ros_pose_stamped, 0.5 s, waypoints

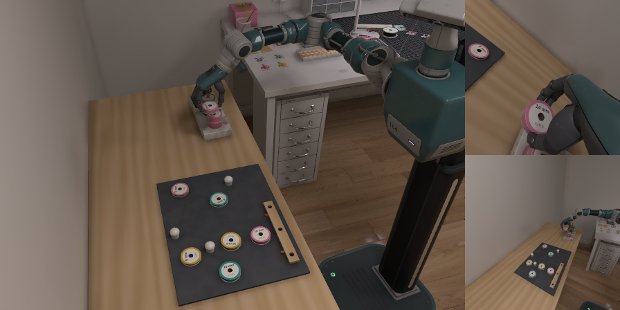R 513 -438 177, 1 1 -100, 100 -6 1, 48, tips 15 15 124, 24 78 126, 6 78 125, -11 43 56, -22 42 51. Base. Camera 825 700 948, -25 -72 -64, -94 34 -3
pose: {position: {x: 0.5128, y: -0.4384, z: 0.1769}, orientation: {x: 0.729, y: 0.685, z: 0.006, w: 0.002}}
gripper: {position: 0.0483}
thumb: {thumb_x: 0.0147, thumb_y: 0.0146, thumb_z: 0.1244}
index: {index_x: 0.0236, index_y: 0.0776, index_z: 0.1255}
middle: {middle_x: 0.0061, middle_y: 0.0783, middle_z: 0.1254}
ring: {ring_x: -0.0105, ring_y: 0.0428, ring_z: 0.0561}
little: {little_x: -0.0219, little_y: 0.0418, little_z: 0.0512}
base: {forward: 0.0000, left: 0.0000, turn_left: 0.000}

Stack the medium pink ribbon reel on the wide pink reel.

pose: {position: {x: 0.4794, y: -0.5183, z: 0.1679}, orientation: {x: 0.729, y: 0.684, z: 0.005, w: 0.002}}
gripper: {position: 0.0338}
thumb: {thumb_x: 0.0152, thumb_y: 0.0297, thumb_z: 0.1224}
index: {index_x: 0.0227, index_y: 0.0692, index_z: 0.1245}
middle: {middle_x: 0.0061, middle_y: 0.0706, middle_z: 0.1235}
ring: {ring_x: -0.0107, ring_y: 0.0430, ring_z: 0.0557}
little: {little_x: -0.0212, little_y: 0.0410, little_z: 0.0520}
base: {forward: 0.0000, left: -0.0002, turn_left: 0.000}
